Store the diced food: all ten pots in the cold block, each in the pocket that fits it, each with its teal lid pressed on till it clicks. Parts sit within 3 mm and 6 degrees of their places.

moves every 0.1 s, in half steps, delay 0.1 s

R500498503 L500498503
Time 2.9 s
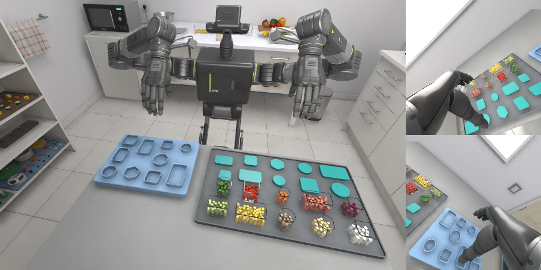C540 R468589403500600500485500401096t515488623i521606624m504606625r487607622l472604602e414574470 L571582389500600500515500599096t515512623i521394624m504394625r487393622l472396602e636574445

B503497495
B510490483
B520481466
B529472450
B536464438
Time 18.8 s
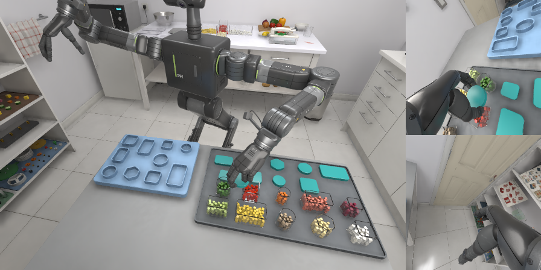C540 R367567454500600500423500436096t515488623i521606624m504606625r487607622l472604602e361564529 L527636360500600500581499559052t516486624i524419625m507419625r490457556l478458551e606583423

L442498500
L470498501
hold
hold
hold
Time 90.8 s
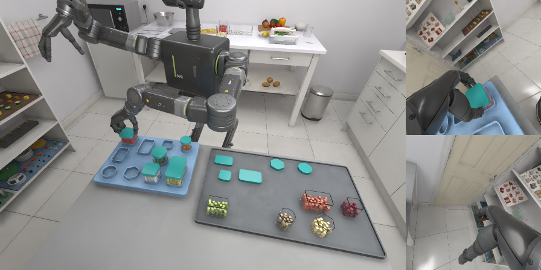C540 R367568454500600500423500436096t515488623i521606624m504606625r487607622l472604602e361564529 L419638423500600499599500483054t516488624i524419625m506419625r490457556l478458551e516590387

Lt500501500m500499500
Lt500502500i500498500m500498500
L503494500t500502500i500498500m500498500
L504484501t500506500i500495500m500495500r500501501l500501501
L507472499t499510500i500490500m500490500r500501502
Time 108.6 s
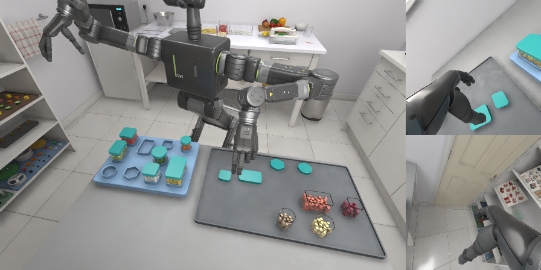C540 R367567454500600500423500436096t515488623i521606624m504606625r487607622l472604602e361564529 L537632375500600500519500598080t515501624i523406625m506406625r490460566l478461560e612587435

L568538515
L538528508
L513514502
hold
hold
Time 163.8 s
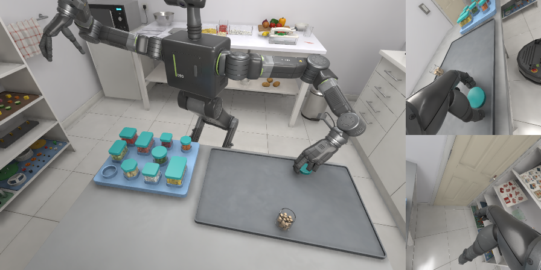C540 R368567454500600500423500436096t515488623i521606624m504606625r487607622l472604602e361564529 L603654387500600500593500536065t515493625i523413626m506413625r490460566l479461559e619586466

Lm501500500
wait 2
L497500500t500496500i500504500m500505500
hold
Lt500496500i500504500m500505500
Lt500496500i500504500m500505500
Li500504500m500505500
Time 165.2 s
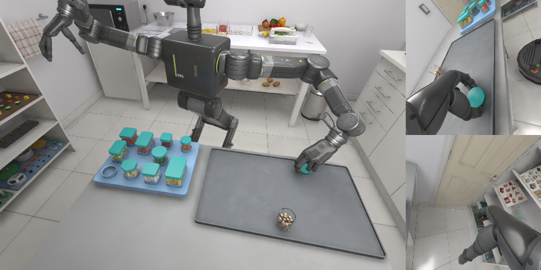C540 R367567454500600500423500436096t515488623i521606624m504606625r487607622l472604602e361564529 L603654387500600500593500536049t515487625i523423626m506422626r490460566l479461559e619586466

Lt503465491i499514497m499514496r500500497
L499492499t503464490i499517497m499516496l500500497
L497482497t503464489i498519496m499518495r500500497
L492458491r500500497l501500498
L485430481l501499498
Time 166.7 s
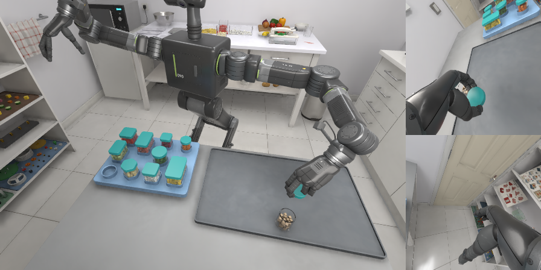C540 R368567454500600500423500436096t515488623i521606624m504606625r487607622l472604602e361564529 L573637344500600501593500536044t515483624i523424625m505423625r490458556l479459551e606583422

L449498430
L470498457
L488498481
L496496496
hold
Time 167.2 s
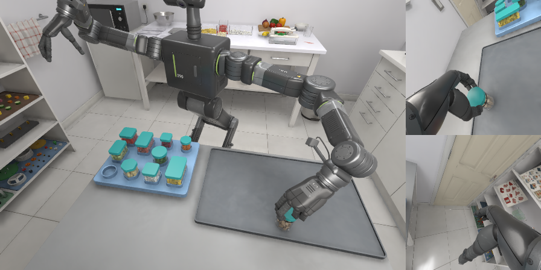C540 R367567453500600500423500436096t515488623i521606624m504606625r487607622l472604602e361564529 L564637331500600501593500536044t515483624i523424625m505423625r490457556l478458551e598584412

hold
L499498501
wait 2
L500498503
L501498504
hold
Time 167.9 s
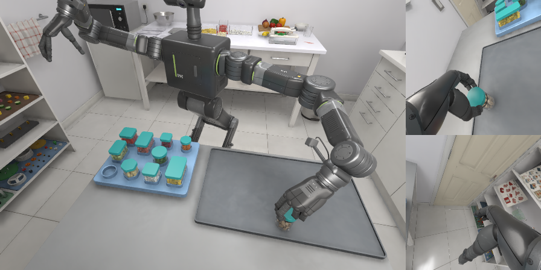C540 R367567453500600500423500436096t515488623i521606624m504606625r487607622l472604602e361564529 L564637331500600500593500536044t515483624i523424625m505423625r490457556l478458551e598584412

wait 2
L499500501
L500504503
L501506504
L501508504
L500510503
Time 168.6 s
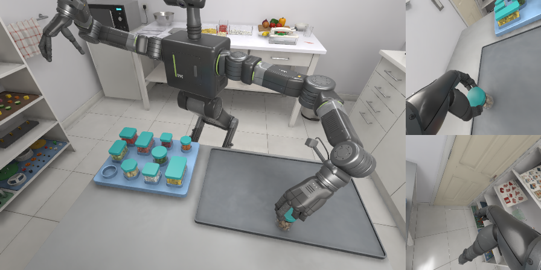C540 R367567453500600500423500436096t515488623i521606624m504606625r487607622l472604602e361564529 L565638331500600500593500536044t515483624i523424625m505423625r490457556l478458551e599585413

L499512501
L497510500
L497510500
L499510501
L500510503
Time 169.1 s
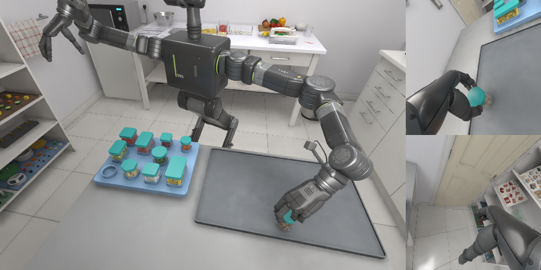C540 R367567453500600500423500436096t515488623i521606624m504606625r487607622l472604602e361564529 L565641331500600500593500536044t515483624i523424625m505423625r490457556l478458551e599585413

L500510503
L500510500
L500512500
L500516500
L500518500
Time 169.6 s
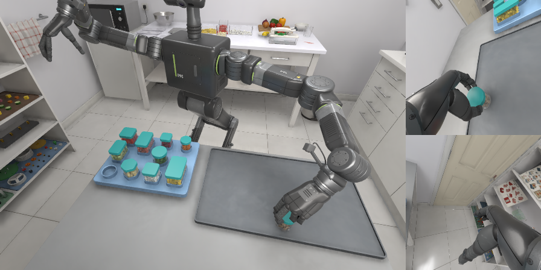C540 R367567454500600500423500436096t515488623i521606624m504606625r487607622l472604602e361564529 L565643332500600500593500536044t515483624i523424625m505423625r490457556l478458551e598586412

hold
L501516501
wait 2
L501504501
L499488501
L491456503
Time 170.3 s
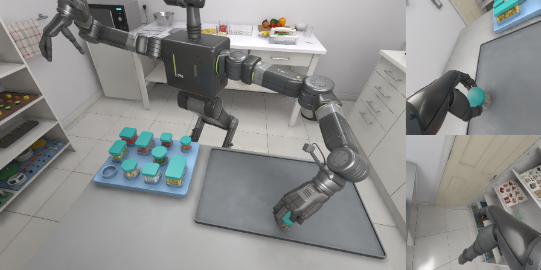C540 R367567454500600500423500436096t515488623i521606624m504606625r487607622l472604602e361564529 L565643332500600500593500536044t514483624i523424625m505423625r490457556l478458551e598586413

L480422505i498520495m502518494
L450398517
L419394528
L390404536
L378422537t504464489m499517495
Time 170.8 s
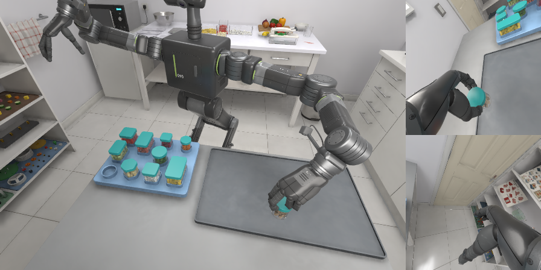C540 R367567454500600500423500436096t515488623i521606624m504606625r487607622l472604602e361564529 L553623335500600500593500536045t514483624i524424625m508423625r490457556l478458551e599583413

L369450540e485488481
L368474541e479488476
L368492544e475486471
L368498544e465492467
L371498541
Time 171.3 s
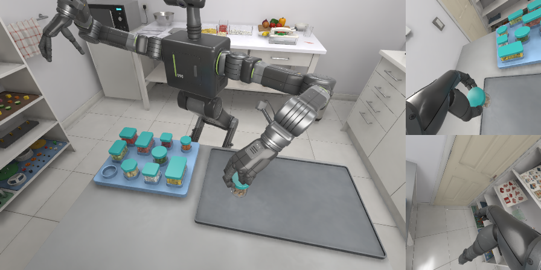C540 R367567453500600500423500436096t515488623i521606624m504606625r487607622l472604602e361564529 L521615345501600500593499536045t514483624i524424625m507423625r490457556l478458551e593580407

L369498540
L368498541
L371498541
L372498543t505464489e427482456
L372496543
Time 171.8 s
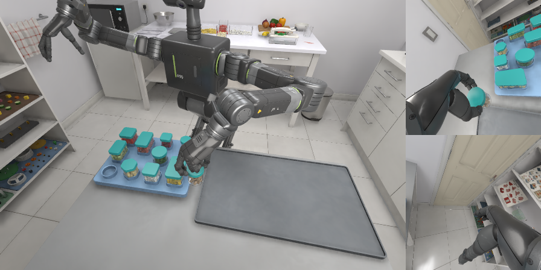C540 R367567453500600500423500436096t515488623i521606624m504606625r487607622l472604602e361564529 L488615355501600500593499536045t514483624i524424625m507423625r490457556l478458551e578578396

L370496544
L371498541
L372498540e395484468
L371498541e387480475
L373498541e387482484
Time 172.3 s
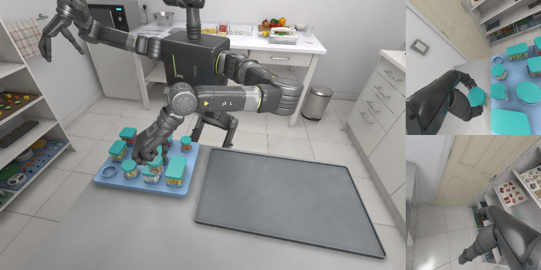C540 R367568453500600500423500436096t515488623i521606624m504606625r487607622l472604602e361564529 L456615365501600501593499536045t516483624i524424625m507423625r490457556l478458551e552573387

L372496543e380488491
L372502543e377494499
L376512542e380496508
L388534536
L403556532
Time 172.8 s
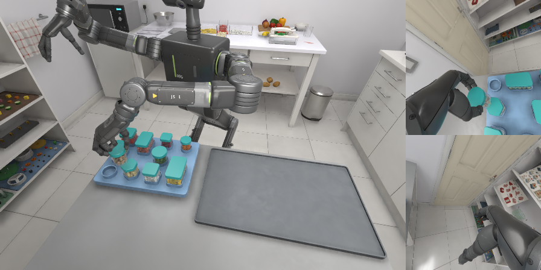C540 R367568454500600500423500436096t515488623i521606624m504606625r487607622l472604602e361564529 L424616374501600501593499536045t516483624i524424625m507423625r490457556l478458551e522572387

L436570523
L469568511
L491550503
L503528500
L503508500
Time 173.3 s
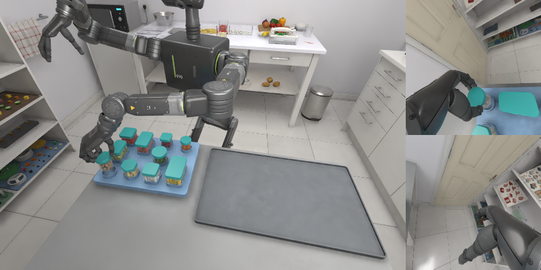C540 R367568453500600500423500436096t515488623i521606624m504606625r487607622l472604602e361564529 L411631378501600501593499536045t516483624i524424625m507423625r490457556l478458551e513579388

hold
hold
hold
hold
hold
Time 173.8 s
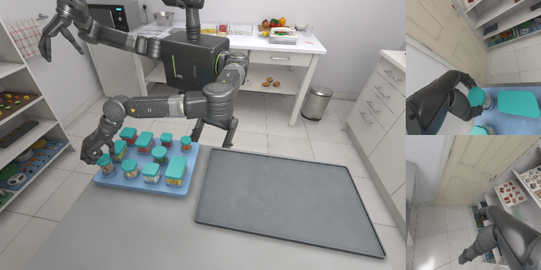C540 R367568454500600500423500436096t515488623i521606624m504606625r487607622l472604602e361564529 L411632378500600500593500536045t516483624i524424625m507423625r490457556l478458551e513580388

hold
L506498500
L508496500
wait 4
L501502499
L501506499
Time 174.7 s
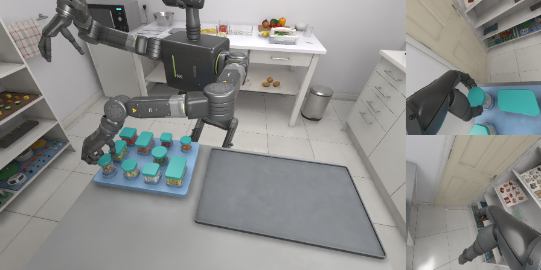C540 R367568454500600500423500436096t515488623i521606624m504606625r487607622l472604602e361564529 L412632378500600500593500536045t516483624i524424625m507423625r490457556l478458551e514580388

L503510500
L503510500
L503510500
L503510500
L503510500t505464489i497520495
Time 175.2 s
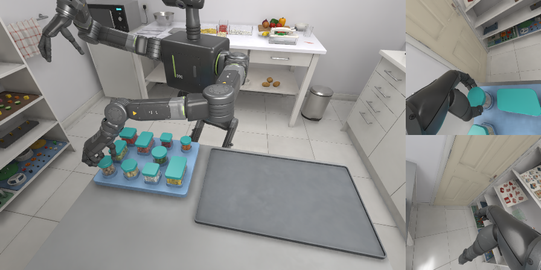C540 R367568454500600500423500436096t515488623i521606624m504606625r487607622l472604602e361564529 L412635378500600500593500536045t516483624i524424625m507423625r490457556l478458551e513581388

L503508500e499498501
L503508500
L504508501
L504508501
hold
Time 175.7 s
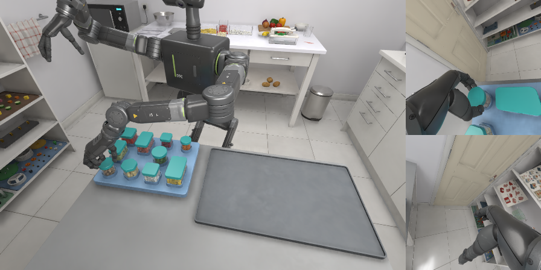C540 R367568454500600500423500436096t515488623i521606624m504606625r487607622l472604602e361564529 L412638378500600500593500536045t518484624i523424625m507424625r490457556l478458551e513582388

Lt501463489
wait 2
L501498501t501477496i498512498m500510498
Lt501496500i500502500m500502500
Lt501501500i500499500m500499500
L503498500t501501500i500498500m500498500
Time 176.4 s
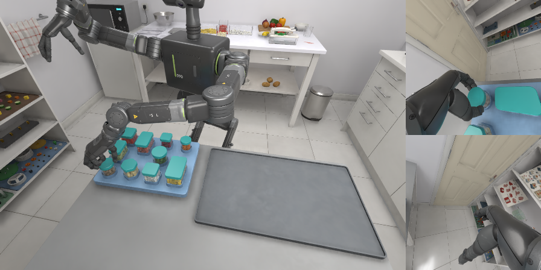C540 R367568454500600500423500436096t515488623i521606624m504606625r487607622l472604602e361564529 L412638378500600500593500536049t518486625i523423625m506423625r490457556l478458551e513582388

L503496500t500501500i500498500m500498500
L503494500t500501500i500498500m500498500
L503488500t499507499i500493500m500493500r500501502l500501501
L504478501t498511499i500488500m500488500r500501504l500501503
L508452506t498510500i500489500m500489500r500503505l501503504
L518428513i500494500m500494500r500501506l501501505
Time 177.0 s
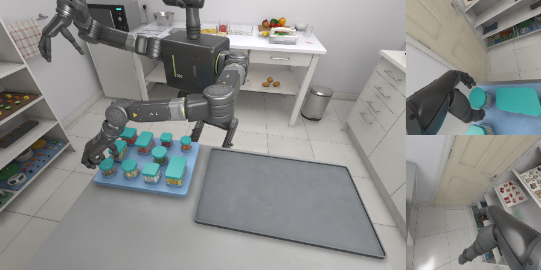C540 R367568454500600500423500436096t515488623i521606624m504606625r487607622l472604602e361564529 L412634378500600500593500536070t516496624i523411626m507411625r490459560l478460554e514580388

L538410525t499501500
L560408539r500500504l500500503e554446493
L580420551e574446493
L589440561r500500502l500500502
L582466557
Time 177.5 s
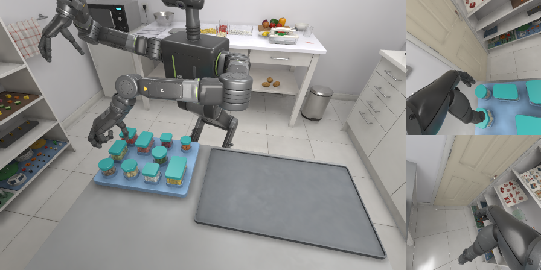C540 R367567454500600500423500436096t515488623i521606624m504606625r487607622l472604602e361564529 L427614388500600500593500536073t515497624i523409626m507409625r490460565l479461558e528568386

L567488547
L545498529
L525498517
hold
L506498503
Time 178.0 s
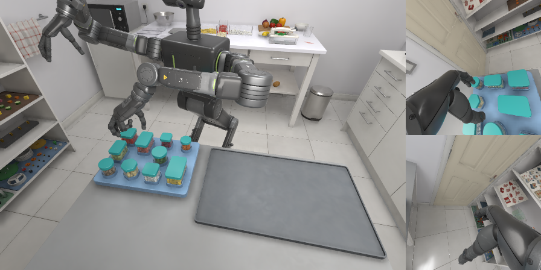C540 R367568454500600500423500436096t515488623i521606624m504606625r487607622l472604602e361564529 L436613395500600500593500536073t515497624i523409626m507409625r490459566l479461559e537567386

hold
hold
hold
hold
hold
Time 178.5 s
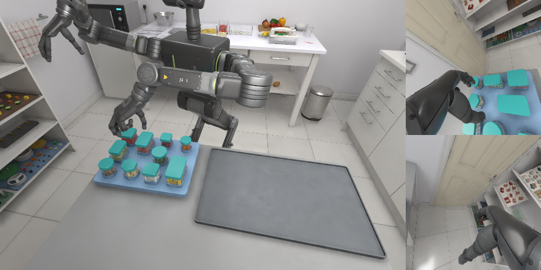C540 R367568454500600500423500436096t515488623i521606624m504606625r487607622l472604602e361564529 L437613395500600500593500536073t515497624i523409626m507409625r490459566l479461559e537567386

hold
hold
hold
hold
hold
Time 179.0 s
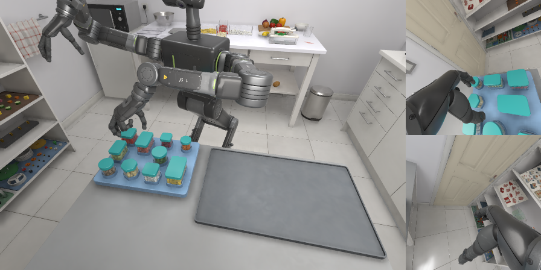C540 R367568454500600500423500436096t515488623i521606624m504606625r487607622l472604602e361564529 L437613395500600500593500536073t515497624i523409626m507409625r490459566l479461559e537567386

done
